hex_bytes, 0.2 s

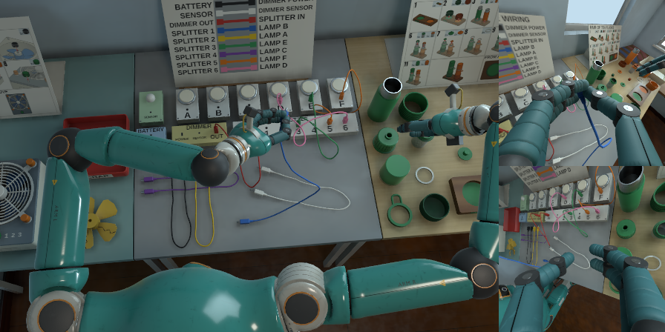R 372 988 489, -50 81 30, 86 45 23, 21, tips 0 -19 146, 12 18 147, -12 19 147. L 71 935 488, 61 42 67, 78 -23 -58, 0, tips 0 10 145, 12 1 144, -12 -11 147. Base. Camera 1270, 0 93 37, 100 0 0

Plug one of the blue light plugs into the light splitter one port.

800800800800800800D5880080080080080080080080080073F74C9148087174BEFFF800800800800800800800800800800800800
